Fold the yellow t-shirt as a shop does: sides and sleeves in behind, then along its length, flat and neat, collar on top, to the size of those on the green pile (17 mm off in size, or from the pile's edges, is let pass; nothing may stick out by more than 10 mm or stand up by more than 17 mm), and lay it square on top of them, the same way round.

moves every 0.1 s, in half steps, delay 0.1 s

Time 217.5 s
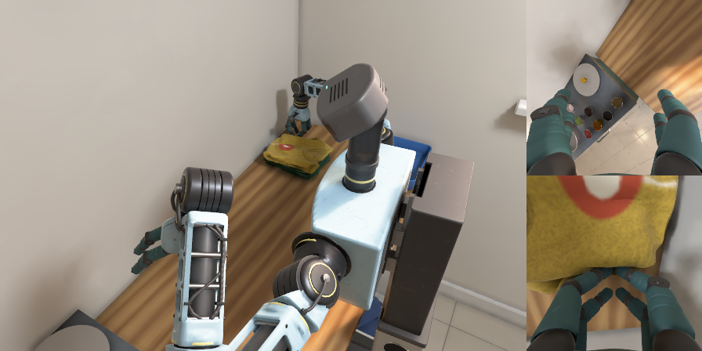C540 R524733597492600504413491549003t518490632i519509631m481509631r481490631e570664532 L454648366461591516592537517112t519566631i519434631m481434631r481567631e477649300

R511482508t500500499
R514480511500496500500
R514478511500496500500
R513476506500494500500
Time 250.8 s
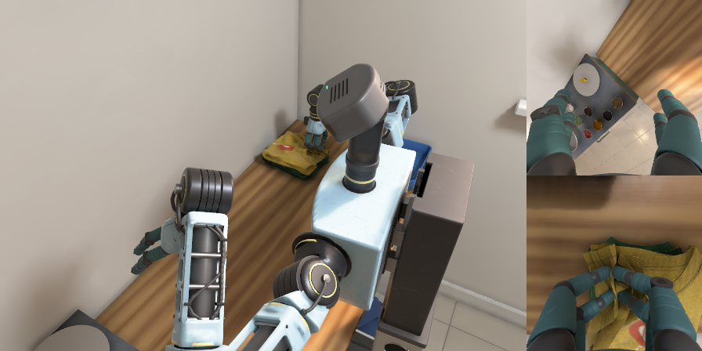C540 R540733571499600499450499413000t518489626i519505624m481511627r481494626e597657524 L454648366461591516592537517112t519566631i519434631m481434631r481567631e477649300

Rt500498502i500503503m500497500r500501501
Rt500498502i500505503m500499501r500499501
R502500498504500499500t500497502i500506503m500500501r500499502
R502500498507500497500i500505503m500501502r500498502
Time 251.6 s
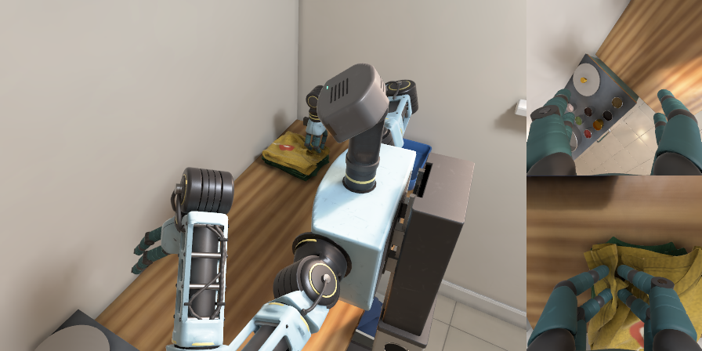C540 R540733571502600504450504413010t518486630i519512630m481512630r481491630e597656524 L454648366461591516591537517112t519566631i519434631m481434631r481567631e477649300

R502504498t500499501i500502501
hold
hold
Ri500501500
hold
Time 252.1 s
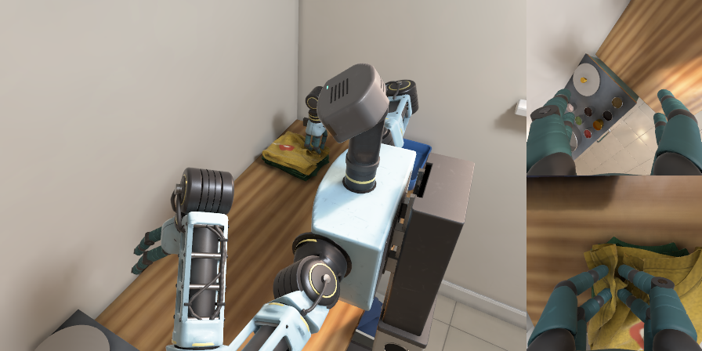C540 R540733571503600505450506414012t518485631i519513630m481511630r481490631e597656524 L454648366461591516592537517112t519566631i519434631m481434631r481567631e477649300

hold
R502504498
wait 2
R502498500
Ri500501501m500503501r500499500
R504494503t500498500i500504501m500506501r500495500
R504494503t500496500i500506501m500508501r500491500
R504492501t500495500i500506500m500508501r500491500
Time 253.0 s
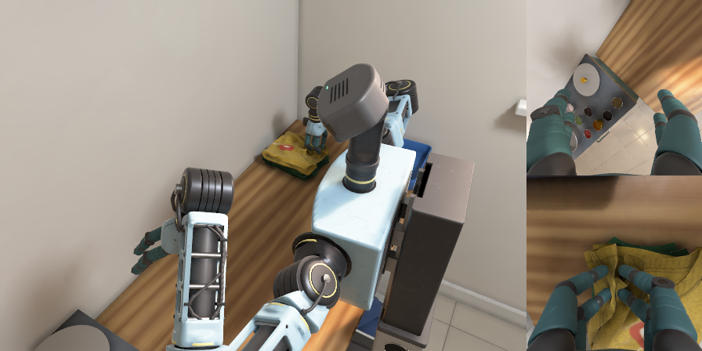C540 R540733571503600505450506413013t518485631i519514631m481513630r481489631e597656524 L454648366461591516592537517112t519566631i519434631m481434631r481567631e477649300

R502492498m500507501
R500492498m500506501
hold
hold
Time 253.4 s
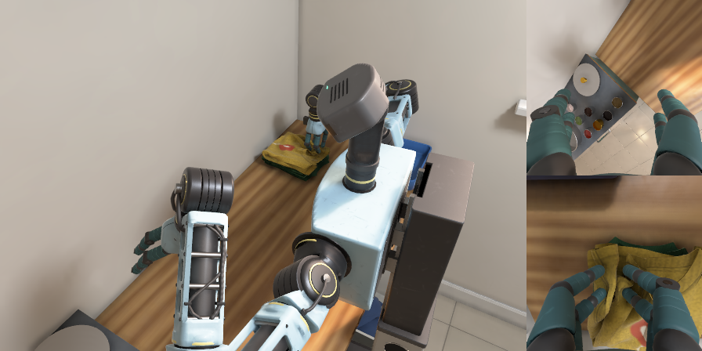C540 R540731572503600505450506413023t518480631i519519631m481520631r481480631e598656524 L454648366461591516592537517112t519566631i519434631m481434631r481567631e477649300

hold
R502492498t500497500i500503500m500505500r500497500
R502486498498500502500
R502480498
R502476498495500503500m500499500
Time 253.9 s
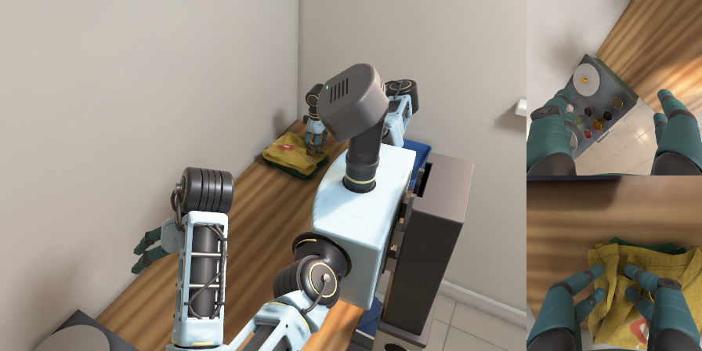C540 R540730572503600505450506413028t518478631i519521631m481524631r481478631e598656524 L454648366461591516592537517112t519566631i519434631m481434631r481567631e477649300

R502472498493500503500
R503470496493500505500t500494500i500507500m500504500r500493500
R503468496t500490500i500511500m500509500r500490500
R501464496
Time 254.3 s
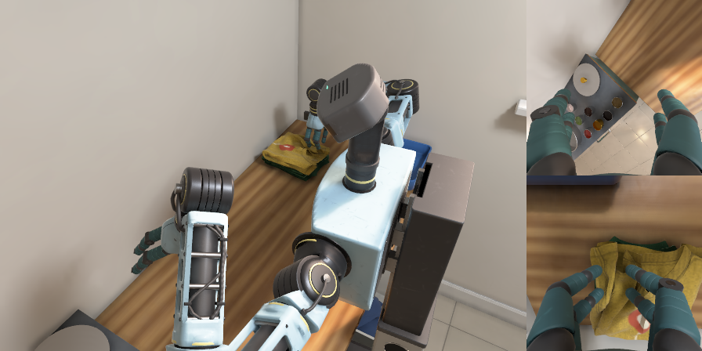C540 R540726572501600502450502413032t518476631i519524631m481524631r481476631e598655524 L454648366461591516592537517112t519566631i519434631m481434631r481567631e477649300

R501462494i500506500
R501462494
R499462494m500501500
R499462492
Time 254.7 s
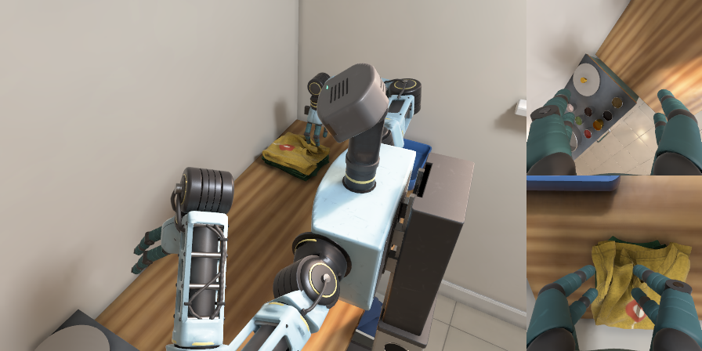C540 R540720571500600501450501413049t518467631i519533631m481533631r481468631e600655523 L454648366461591516592537517112t519566631i519434631m481434631r481567631e477649300

R499464492498500500500
R498466489
R497470491
R497472491
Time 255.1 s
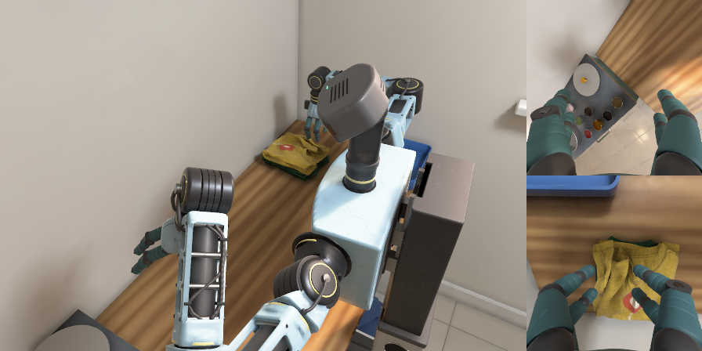C540 R540714570500600500450500413050t518467631i519533631m481533631r481468631e600654523 L454648366461591516592537517112t519566631i519434631m481434631r481567631e477649300

R499476494
R499482494
R499488496
hold
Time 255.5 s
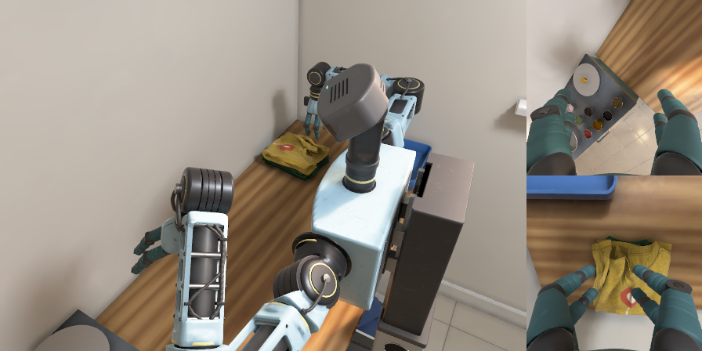C540 R540710569500600500450500413050t518467631i519533631m481533631r481468631e600654522 L454648366461591516592537517112t519566631i519434631m481434631r481567631e477649300

hold
hold
R501504496
R497510493
R495516493
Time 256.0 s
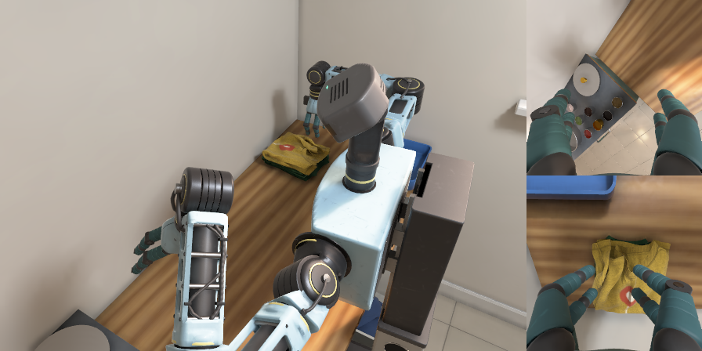C540 R539710569500600500450500413050t518467631i519533631m481533631r481468631e600654522 L454648366461591516592537517112t519566631i519434631m481434631r481567631e477649300

R491520492
R489524492
R488526490
R488528488
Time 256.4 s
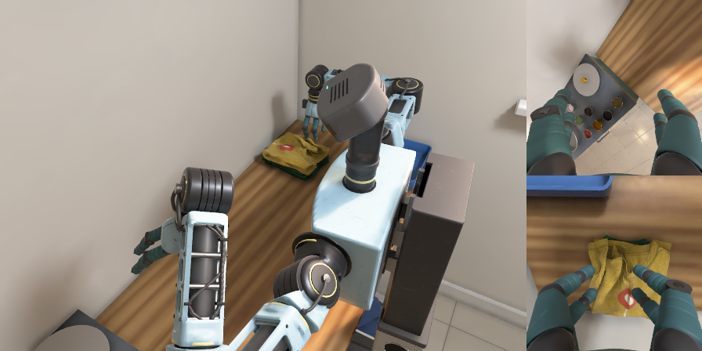C540 R538713568500600500450500413050t518467631i519533631m481533631r481468631e600654523 L454648366461591516592537517112t519566631i519434631m481434631r481567631e477649300

R490528488
R490528490
R489524492
R491520492
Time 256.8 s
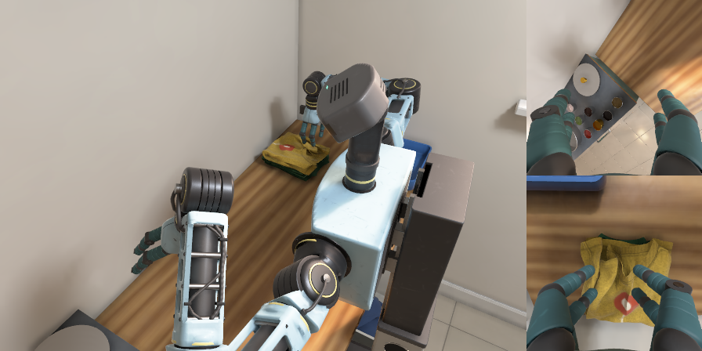C540 R536718566500600500450500413050t518467631i519533631m481533631r481468631e599655524 L454648366461591516592537517112t519566631i519434631m481434631r481567631e477649300

R493516493
hold
hold
hold
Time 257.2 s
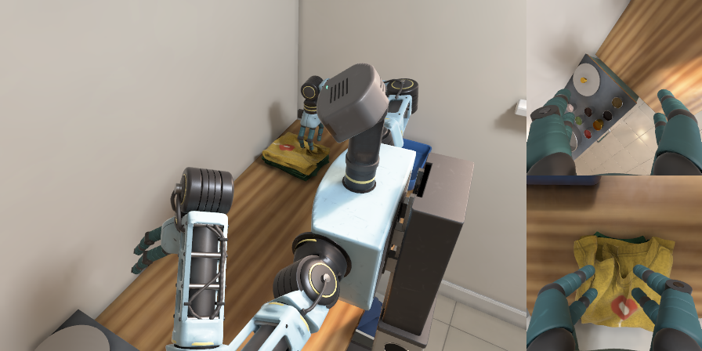C540 R534721565500600500450500413050t518467631i519533631m481533631r481468631e598655524 L454648366461591516592537517112t519566631i519434631m481434631r481567631e477649300

hold
R500500500t500505500i500495500m500495500r500505500
R500500500500502500500
R500502502500504500500t500505500i500495500m500495500
R500502502502506500500t500505500i500495500m500495500r500505500
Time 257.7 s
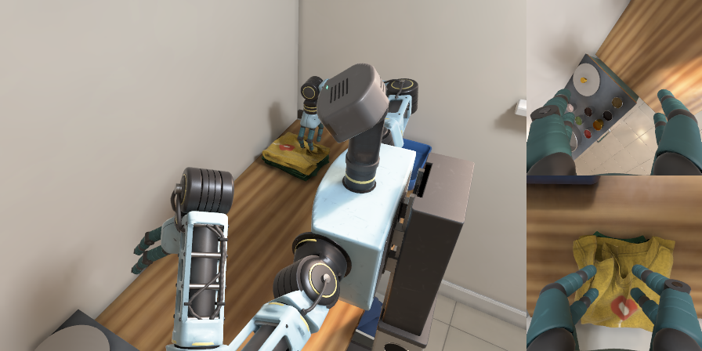C540 R534722565500600500450500413044t518470631i519530631m481530631r481470631e597655524 L454648366461591516592537517112t519566631i519434631m481434631r481567631e477649300

R499502504502508500500t500505500i500495500m500495500r500505500
R497504504500508500500t500505500i500495500m500495500
R497506504500508500500t500505500i500495500m500495500r500505500
R497508504500508500500t500505500i500495500m500495500r500504500
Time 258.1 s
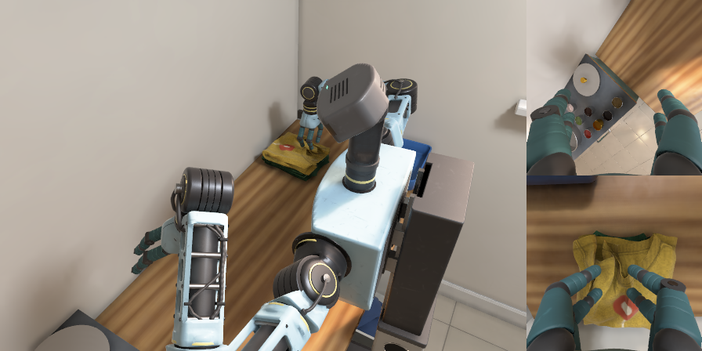C540 R534722566500600500446500416033t518476631i519525631m481525631r481475631e597656524 L454648366461591516592537517112t519566631i519434631m481434631r481567631e477649300

R497510504500510500500t500505500i500495500m500495500r500504500
R498510502500510500500t500505500i500495500m500495500r500504500
R500512502500510500500t500505500i500495500m500495500r500504500
R500512502502510500500t500505500i500495500m500495500r500504500
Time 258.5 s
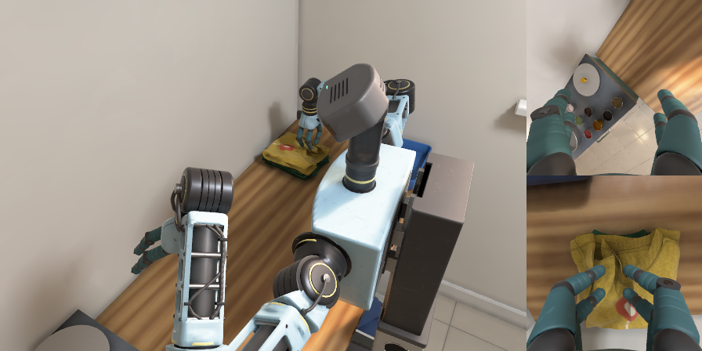C540 R533724567500600500442500419021t518482631i519519631m481519631r481480631e596656525 L454648366461591516592537517112t519566631i519434631m481434631r481567631e477649300

R500514502502508500500t500505500i500495500m500495500r500504500
R498516502500506500500t500505500i500495500m500495500r500504500
R500518502500506500500i500495500m500495500r500504500
R500518502500506500500r500504500
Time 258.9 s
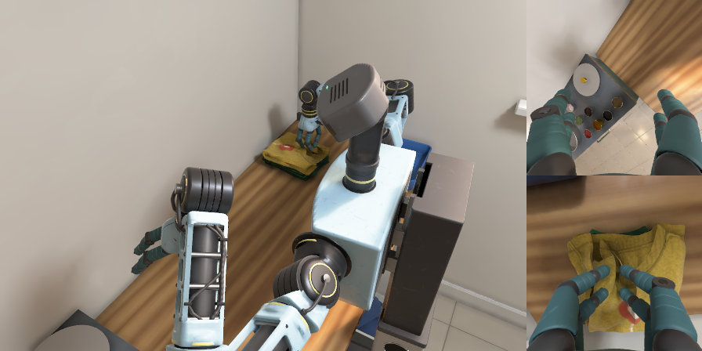C540 R533727567500600500438501422010t518488631i519514631m481514631r481484631e595657525 L454648366461591516591537517112t519566631i519434631m481434631r481567631e477649300

R500516502r500504500
R500514500500504502500t500505498i500494497m500494497r500506498
R500512500t500513494i500482491m500482491r500517492
R502510500t500517491i500475486m500475486r500523487
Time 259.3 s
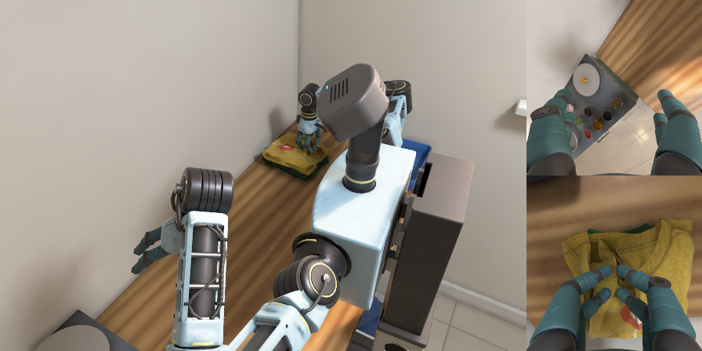C540 R532730568500600500436500423003t518491631i519510631m481510631r481489631e594657526 L454648366461591516592537517112t519566631i519434631m481434631r481567631e477649300

Rt500511494i500483491m500483491r500516491
R504502503502498500500t500508497i500487494m500489495r500511495
R505502505502496500500t500506497i500490495m500492496r500509496
R507500507500494500500t500505498i500492496m500493497r500507497
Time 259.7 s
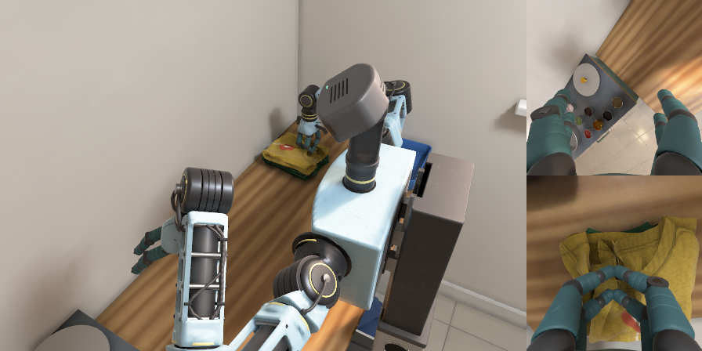C540 R532731568500600500435500424000t518495629i519505629m481504628r481493628e594657526 L454648366461591516592537517112t519566631i519434631m481434631r481567631e477649300

R509500508500494500500t500504499i500494498m500495498r500505498
R508500510500494500500t500503499i500495498m500497499r500503499
R508500510500494500500t500502499i500497499m500498499r500502499
R508498510500494500500t500501500i500498500m500499500r500501500
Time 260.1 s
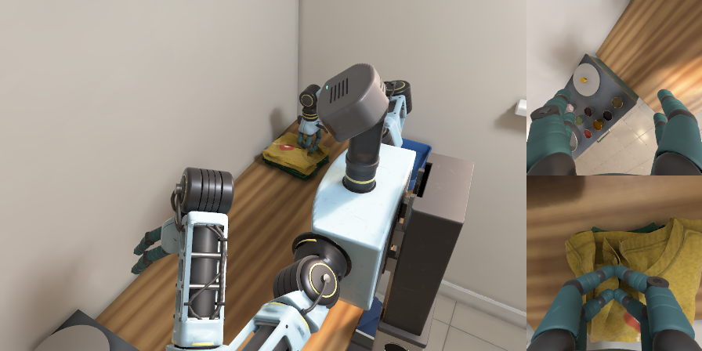C540 R533731570500600500438500422000t518494630i519506629m481505629r481493629e594657526 L454648366461591516592537517112t519566631i519434631m481434631r481567631e477649300

R508498510500492500500i500499500m500500501r500499500
R508498510t500500501i500499500m500501500
R507498507500494500500i500499500m500501501r500499501
R505498505i500499500r500499501
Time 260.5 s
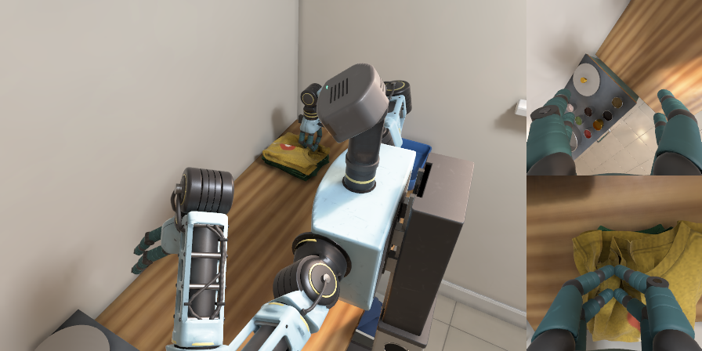C540 R535731572500600500441500419000t518493630i519507630m481506630r481491629e593658526 L454648366461591516592537517112t519566631i519434631m481434631r481567631e477649300

R504498503502496500500i500499500
hold
hold
R502498500500500500500i500499500
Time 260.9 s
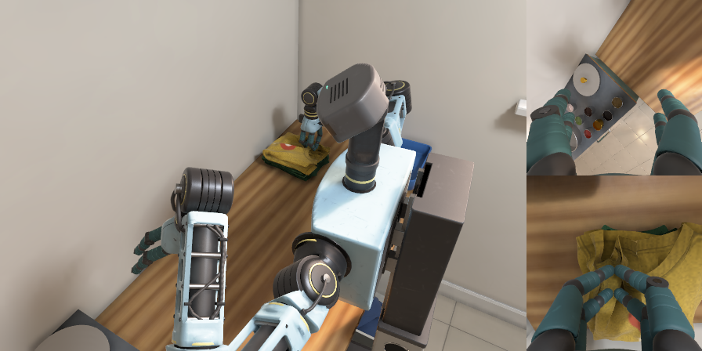C540 R535731573500600500443500418000t518493631i519508631m481507630r481491630e593658526 L454648366461591516592537517112t519566631i519434631m481434631r481567631e477649300

hold
hold
R500500498
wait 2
R502500498
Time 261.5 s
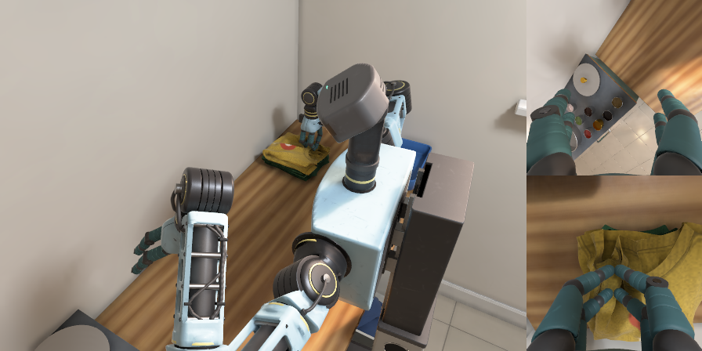C540 R535731573500600500443500418000t518493631i519508631m481507630r481491630e593658526 L454648366461591516592537517112t519566631i519434631m481434631r481567631e477649300

hold
R502500498
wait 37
R502494498
R502488498
R502482498
R502476498500498500500i500500499m500501501r500499501
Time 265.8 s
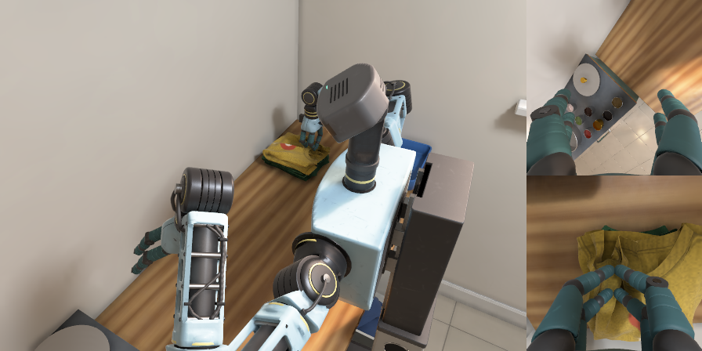C540 R535731573500600500443500418000t518493631i519508631m481507630r481490630e594657526 L454648366461591516592537517112t519566631i519434631m481434631r481567631e477649300

R502470498t500495501i500505501m500506501r500495501
R504466499500496498500t500486501i500514501m500514501r500487501
R506464499500496498500t500480500i500519500m500519500r500483500
R508462499500496500500i500516500m500517500r500486500
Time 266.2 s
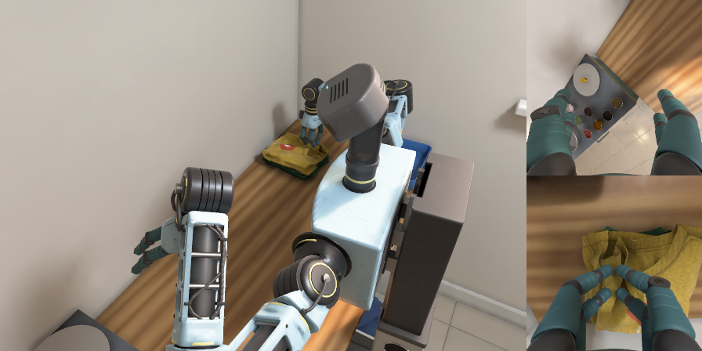C540 R536726573500600500444500417007t518488632i519512631m481512631r481486631e595657526 L454648366461591516591537517112t519566631i519434631m481434631r481567631e477649300

R510462500500494500500
R512462502
R514464503500494500500
R514466503t500499500
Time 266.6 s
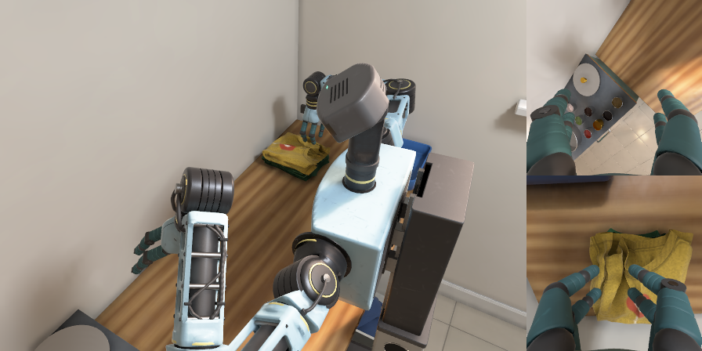C540 R537720573500600500446500416038t518473631i519527631m481528631r481473631e596656525 L454648366461591516591537517112t519566631i519434631m481434631r481567631e477649300

R514468503500494500500
R513472504
R511476504500496500500
R512482502
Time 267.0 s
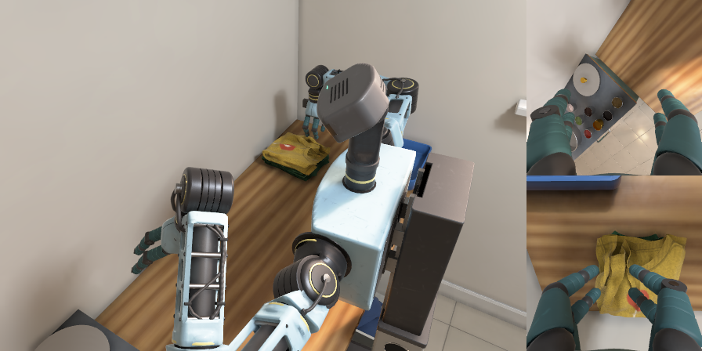C540 R539715574500600500449500414039t518472631i519528631m481528631r481472631e597655524 L454648366461591516592537517112t519566631i519434631m481434631r481567631e477649300

R508488501
hold
hold
hold
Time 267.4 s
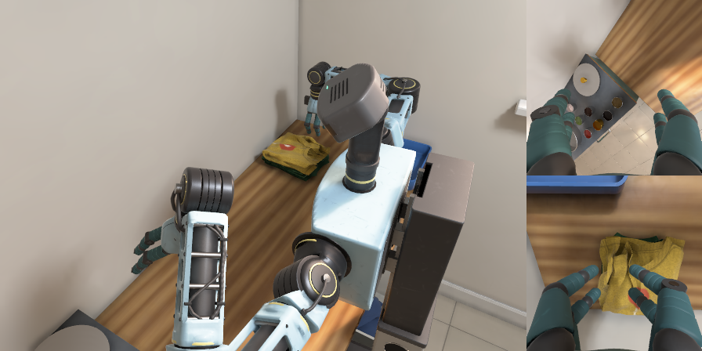C540 R540712574500600500450500414040t518472631i519528631m481528631r481472631e598654524 L454648366461591516592537517112t519566631i519434631m481434631r481567631e477649300

R501498496500504502500t500505500i500494500m500494500r500505500
R503498496501508504500
R504498499501512508500t500505500r500505500
R504498499500516510500t500504499i500494498m500494498r500506498e513502494
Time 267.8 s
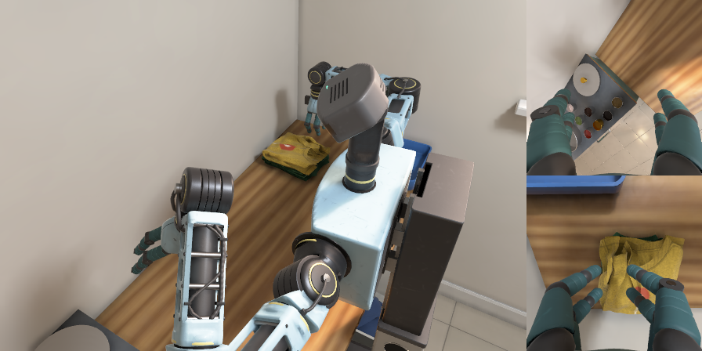C540 R540712574499600500447500415031t518476631i519523631m481524631r481476631e598654524 L454648366461591516592537517112t519566631i519434631m481434631r481567631e477649300

R504498499502518511500t500513496i500481493m500481493r500519493
R504498499502518511500t500505499i500492498m500492498r500508498
R505500497502520513500t500510497i500484495m500484495r500516495
R505500497502520513500t500494502i500510503m500509503r500491503
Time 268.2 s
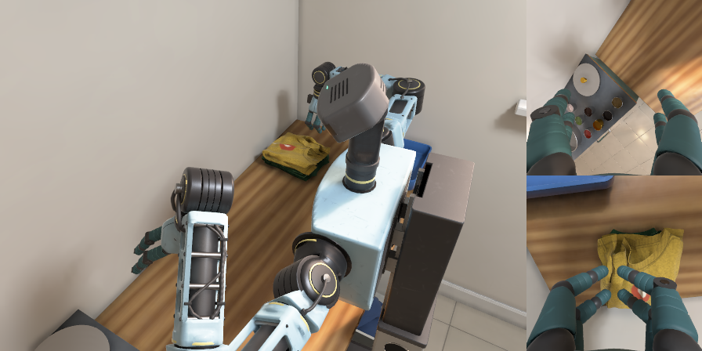C540 R541712574493600502439497421010t518485629i519511628m481512628r481488628e601654522 L454648366461591516592537517112t519566631i519434631m481434631r481567631e477649300

R507500497502522513500t500494502
R506498499501522514500r500488504
R507498497501524514500i500506502
R505498497501524514500
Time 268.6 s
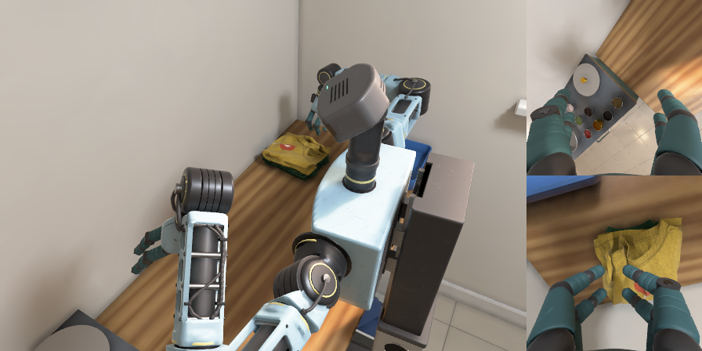C540 R541713574485599504430493429024t518480631i519520630m481520630r481481631e604653520 L454648366461591516592537517112t519566631i519434631m481434631r481567631e477649300

R507500497503526515500
R507500497503526517500
R507500497503528517500
R507500497503528517500
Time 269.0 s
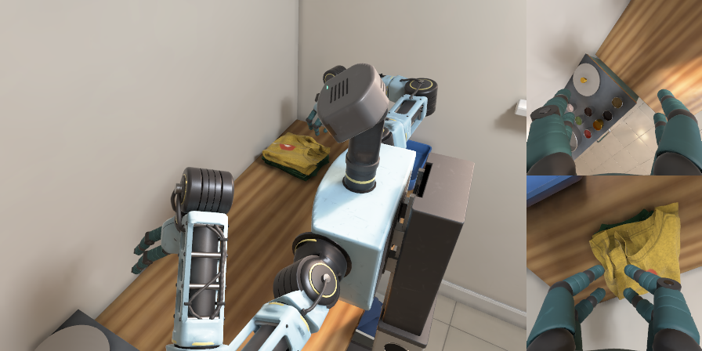C540 R542713574478597508421487440026t518479631i519521631m481521631r481479631e608652517 L454648366461591516592537517112t519566631i519434631m481434631r481567631e477649300

R507500497503528517500
R507500497503528517500
R507500495501528518500
R507500495501528518500
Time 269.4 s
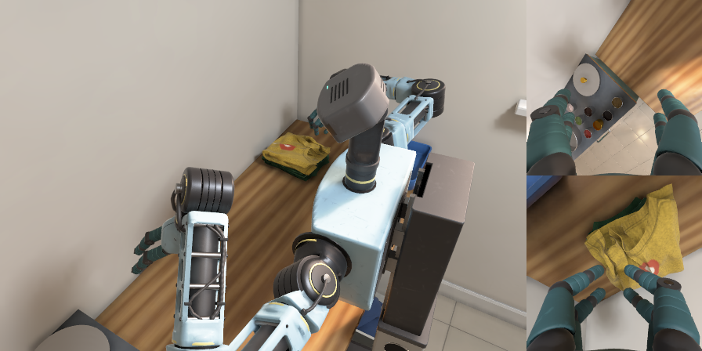C540 R543713574470594515413480454026t518479631i519521631m481521631r481479631e612651513 L454648366461591516592537517112t519566631i519434631m481434631r481567631e477649300

R507500495503528519500e525502474
R507502495503528517500
R507502495503528517500
R505502495503528517500
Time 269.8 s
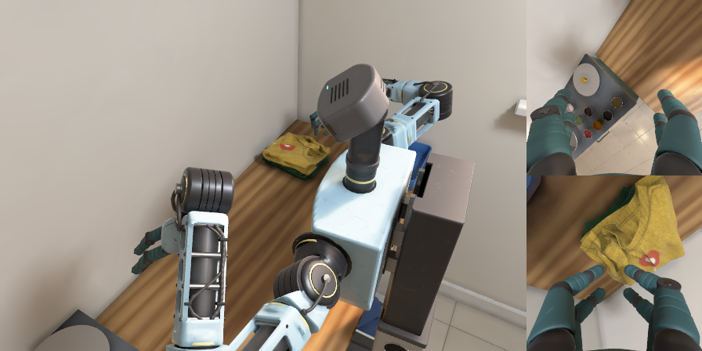C540 R544713574463591521410471469026t518479631i519521631m481521631r481479631e616651509 L454648366461591516592537517112t519566631i519434631m481434631r481567631e477649300

R505502495503528517500
R505504495501528516500
R507506495501528516500
R507508495501528516500
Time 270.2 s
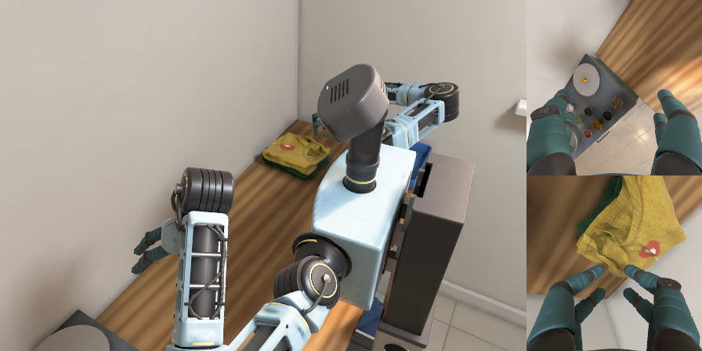C540 R544714573459586529409462484026t518479631i519521631m481521631r481479631e619650505 L454648366461591516591537517112t519566631i519434631m481434631r481567631e477649300

R507510495503526517500
R507512493503526517500
R507512495503524515500
R505512495501524514500
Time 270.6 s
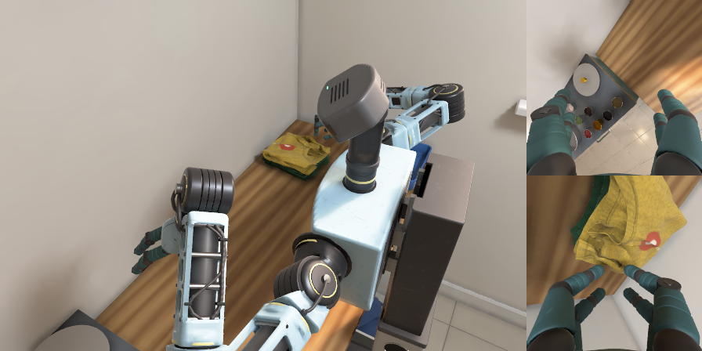C540 R545716573456582537411454497026t518479631i519521631m481521631r481479631e622649502 L454648366461591516591537517112t519566631i519434631m481434631r481567631e477649300

R505514495502522513500
R505514495502522513500e508504489
R507514495502522513500
R507512495502520513500
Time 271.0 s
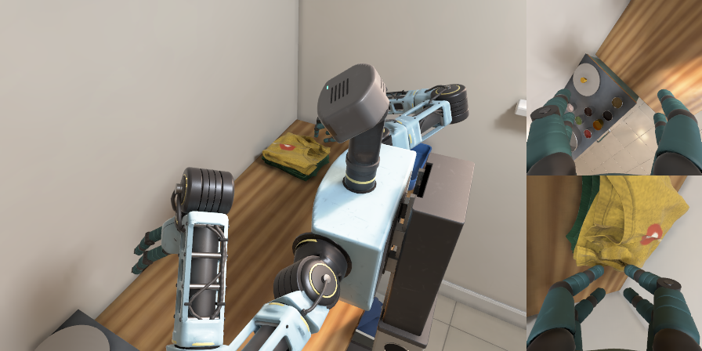C540 R546718573455578544416447508026t518479631i519521631m481521631r481479631e623648500 L454648366461591516591537517112t519566631i519434631m481434631r481567631e477649300

R505510495502518511500
R505510495502516511500
R503510496503516509500
R503508496501514508500
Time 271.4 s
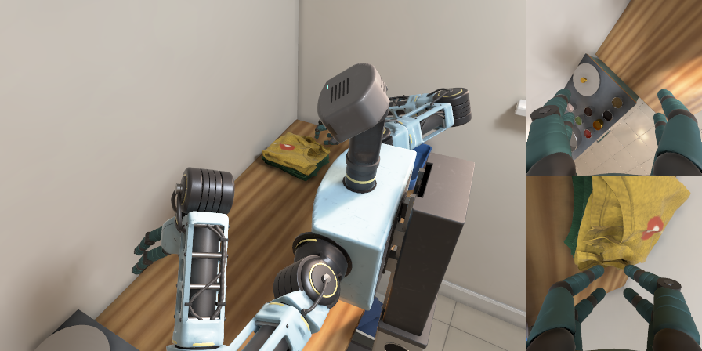C540 R547720572456574550421441517026t518479631i519521631m481521631r481479631e624650498 L454648366461591516591537517112t519566631i519434631m481434631r481567631e477649300

R503506496
R502502498
hold
hold
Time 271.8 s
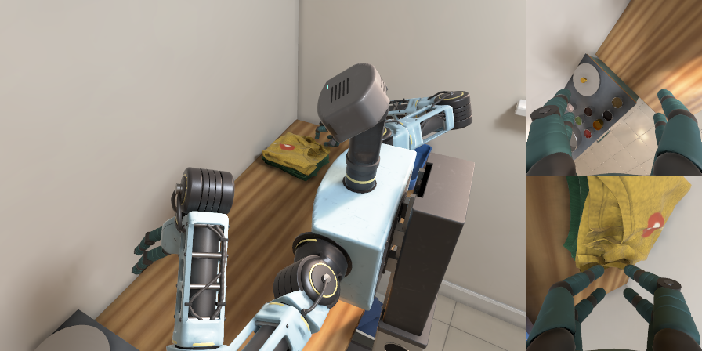C540 R547721572456573552423439521026t518479631i519521631m481521631r481479631e625652497 L454648366461591516591537517112t519566631i519434631m481434631r481567631e477649300

hold
hold
hold
R500498500
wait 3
R500504502502502500500
R497510504
R493518503
R491522503
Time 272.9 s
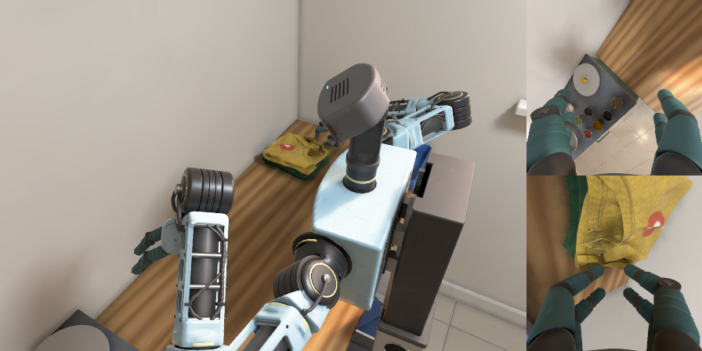C540 R547722572456573553423439521026t518479631i519521631m481521631r481479631e625652497 L454648366461591516591537517112t519566631i519434631m481434631r481567631e477649300

R491524503
R491524503
R491522503
R491518503
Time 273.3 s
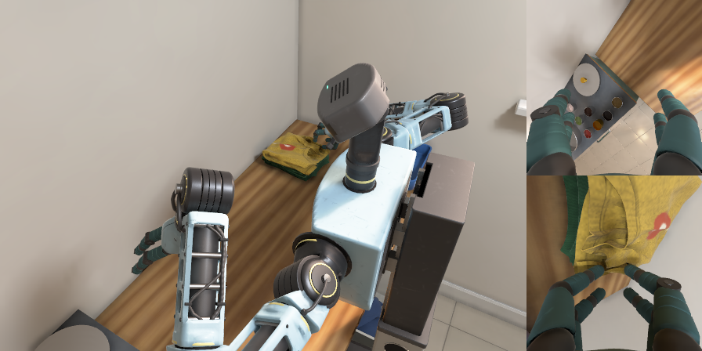C540 R546726573456573553424439521026t518479631i519521631m481521631r481479631e624654500 L454648366461591516591537517112t519566631i519434631m481434631r481567631e477649300

R489514504
R487510506
R485506505
R486502508
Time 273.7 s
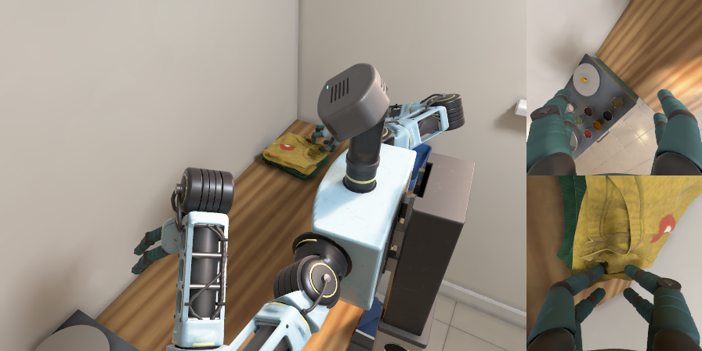C540 R544729574456573553424439521026t518479631i519521631m481521631r481479631e622656502 L454648366461591516591537517112t519566631i519434631m481434631r481567631e477649300

R486500508
R487500506
R489498504
R491498504
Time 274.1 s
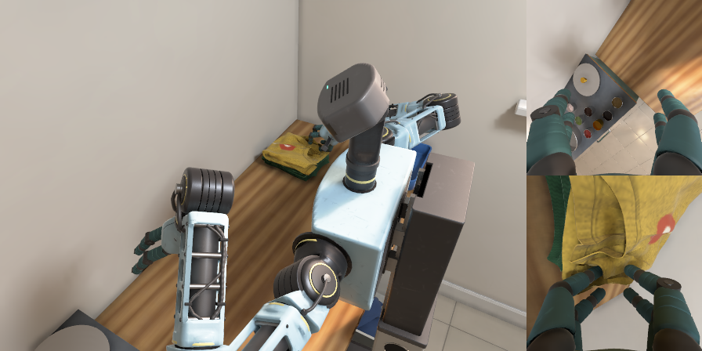C540 R541729575456573553424439521026t518479631i519521631m481521631r481479631e621657504 L454648366461591516591537517112t519566631i519434631m481434631r481567631e477649300

hold
hold
hold
Ri500499500r500501500
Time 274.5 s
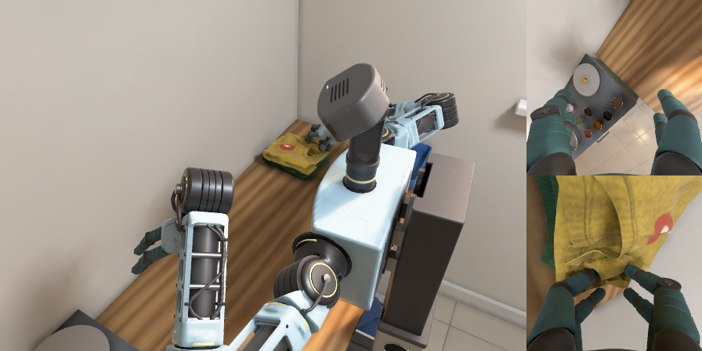C540 R540729576456573553424439521026t518479631i519521631m481521631r481479631e620657505 L454648366461591516591537517112t519566631i519434631m481434631r481567631e477649300

Rt500506498i500489497m500491498r500510497
R502500498t500502500i500498500m500498500r500502500
Rt500509497i500486495m500487496r500513495
Rt500515494i500478490m500478490r500522490
Rt500524488i500465479m500466480r500535479
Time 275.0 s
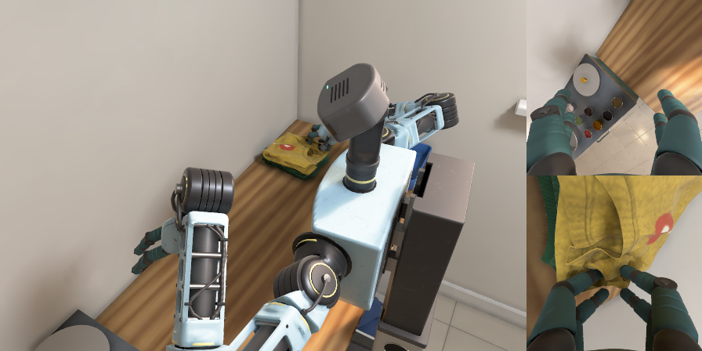C540 R540729576456573553424439521011t518485629i519512629m481513629r481487629e620657505 L454648366461591516591537517112t519566631i519434631m481434631r481567631e477649300

R502500500t500524487i500467477m500467477r500533477
R504500501t500523487i500468475m500469477r500530477
Rt500524486i500467474
R504500499m500469476r500531476
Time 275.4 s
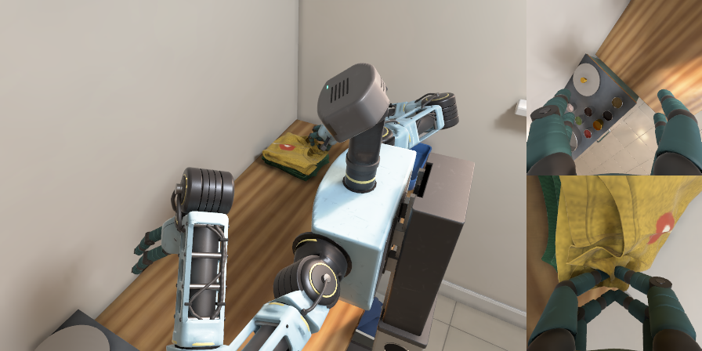C540 R541729576456573553424439521000t518490627i519506627m481505626r481496626e620657505 L454648366461591516591537517112t519566631i519434631m481434631r481567631e477649300

R504500499
R505500497
R504500499
hold
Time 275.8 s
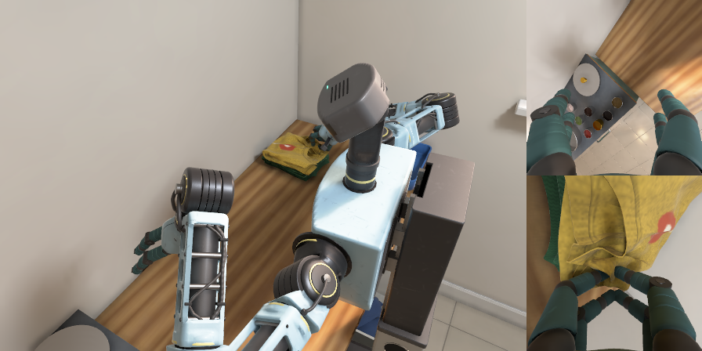C540 R541729576456573553424439521000t518490627i519506627m481505626r481496626e620657505 L454648366461591516591537517112t519566631i519434631m481434631r481567631e477649300

hold
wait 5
R502496498
R502492498500500502500
R502488498
